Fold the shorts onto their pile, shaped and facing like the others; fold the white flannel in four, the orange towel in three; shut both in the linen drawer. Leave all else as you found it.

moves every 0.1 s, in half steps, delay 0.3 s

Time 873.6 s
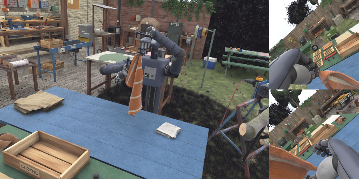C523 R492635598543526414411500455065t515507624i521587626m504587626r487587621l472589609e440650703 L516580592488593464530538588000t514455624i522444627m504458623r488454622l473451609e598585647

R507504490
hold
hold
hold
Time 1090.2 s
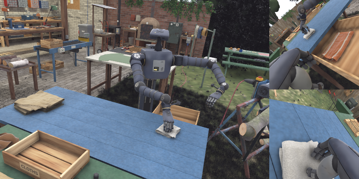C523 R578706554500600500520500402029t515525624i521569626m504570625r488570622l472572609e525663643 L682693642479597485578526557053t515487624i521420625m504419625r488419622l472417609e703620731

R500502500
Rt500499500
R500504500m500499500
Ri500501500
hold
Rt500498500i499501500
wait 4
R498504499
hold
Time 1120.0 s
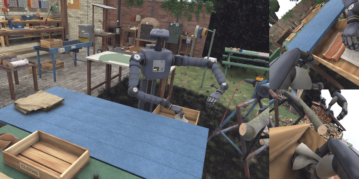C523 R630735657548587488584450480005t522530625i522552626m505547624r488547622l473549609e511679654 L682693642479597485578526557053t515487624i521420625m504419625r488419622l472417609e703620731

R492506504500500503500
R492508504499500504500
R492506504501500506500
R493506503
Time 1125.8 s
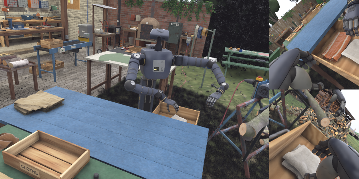C523 R609723663529595492592470474056t515511625i521582626m504583625r488583622l473585609e503660641 L682693642479597485578526557053t515487624i521420625m504419625r488419622l472417609e703620731

R496470499500502503500
R494472498500502503500e505474489
R495476497500502503500
R498480499502502501500
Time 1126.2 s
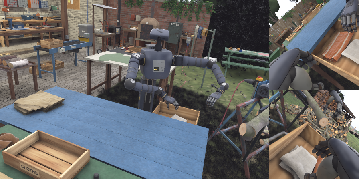C523 R608717663527596492592472473056t515511625i521582626m504583625r488583622l473585609e502655638 L682693642479597485578526557053t515487624i521420625m504419625r488419622l472417609e703620731

R498484499502502501500
hold
hold
hold
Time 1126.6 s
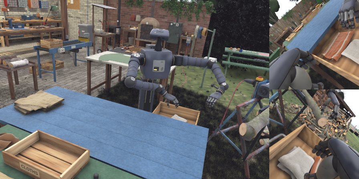C523 R607712663525596492592473472056t515511625i521582626m504583625r488583622l473585609e503650636 L682693642479597485578526557053t515487624i521420625m504419625r488419622l472417609e703620731

R498494496500502500500 L496502512499498502500t500491500i500508500m500508500r500509500l500507500
R493488493498504499500 L493506527499496502500t500496500i500502500m500501500r500505500l500506500
R488482489498506499500 L491510540498492503500t501482498i500509499m500504499r500505500l500505500
R486478488498506499500 L490512549495490504500t500497500i500505500m500505500r500505499l500503500
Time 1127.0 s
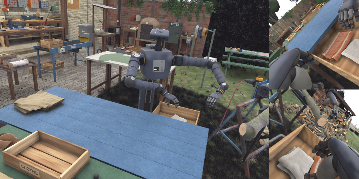C523 R607711662525597493592474471056t515511625i521582626m504583625r488583622l473585609e503650636 L682693642479597485578526557053t515487624i521420625m504419625r488419622l472417609e703620731

R484476484500508497500 L486516559494490505500t500498500i500504500m500504500l500504500
R482478480500510497500 L483518563495490507500t499501502i500503501m500504501l500504500
R480478479498510499500 L481518562495488507500t500500501i500501500m499500500l500504500
R479476478498510499500e478482500 L479518561493488507500t501483496i500509498m500505499l500502500
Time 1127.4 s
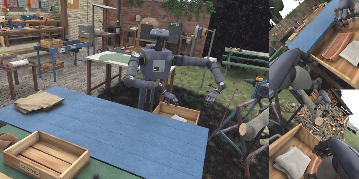C523 R605708660525596491591473468056t515511625i521582626m504583625r488583622l473585609e500648636 L681694648478596482575528560037t516476623i521426625m504423625r488425622l472423609e704621740

R479478478500510497500e476482500 L478522560493488507500t500499500i500501500m500503500
R477480477498510496500 L476522559493488507500t501490497i500505499m500503499
R477482477498510496500 L475524561494488505500t499508502i500497501m500500501
R476482476497510498500 L475526563494486505500
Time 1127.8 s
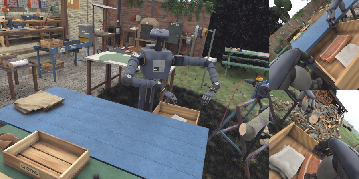C523 R601702656526596488588471461056t515511625i521582626m504583625r488583622l473585609e495646636 L677699662475594475567535566029t515474624i521431625m504428625r488430621l472428609e703623756

R476482476497510498500 L474526562493486507500e487494547
R476482476498510496500 L474528562493486507500e489488536
R475486473500510497500 L472530558493486507500i500499500e488490528
R473486472500510497500 L468530553491488506500e492494521
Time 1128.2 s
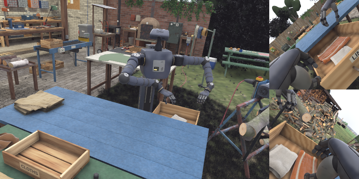C523 R596698650527595485584469455056t515511625i521582626m504583625r488583622l473585609e488643637 L671704675474591468559541570026t515472624i521432625m504430625r488430621l472428609e699624769

R472488473498510496500 L465528546491488506500e495498511
R472490473498510496500 L459528542491486506500e500500497
R471492472497510498500 L453528533492488504500e505506482
R470492469497510498500 L446528526493490503500e515510464
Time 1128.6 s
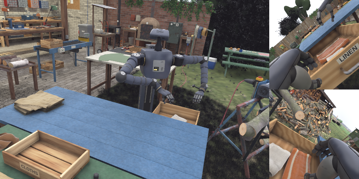C523 R591695645528594482580467450056t515511625i521582626m504583625r488583622l473585609e482641639 L666709686473588461550547573030t515475625i521431625m504430626r488430621l472428609e697622776

R467496467498510496500 L442528523493490503500e520514443
R467496467496512495500 L440528524495490504500
R467498470496512495500 L444528522494490501500
R471498475497510498500 L447532517494490501500e512548423
